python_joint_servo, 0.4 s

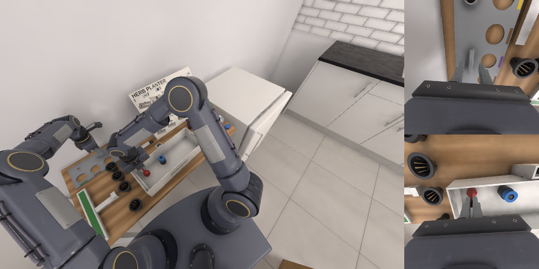R joints -29 54 17 93 -36 54 50, 401 86 82, 0 0 -100, 29 -96 0, 5. L joints 6 60 2 53 -24 66 -71, 640 269 55, 0 0 -100, -97 -26 0, 34. Torso joints 505. Base. Camera 37 -36 710, 51 -30 -81, -50 -86 0
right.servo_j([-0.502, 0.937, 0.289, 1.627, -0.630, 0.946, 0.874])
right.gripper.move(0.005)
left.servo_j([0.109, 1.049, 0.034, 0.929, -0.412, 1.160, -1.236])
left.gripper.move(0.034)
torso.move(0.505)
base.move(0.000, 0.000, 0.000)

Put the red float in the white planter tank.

right.servo_j([-0.501, 0.937, 0.290, 1.626, -0.629, 0.948, 0.872])
right.gripper.move(0.016)
left.servo_j([0.122, 1.097, 0.033, 0.908, -0.416, 1.131, -1.247])
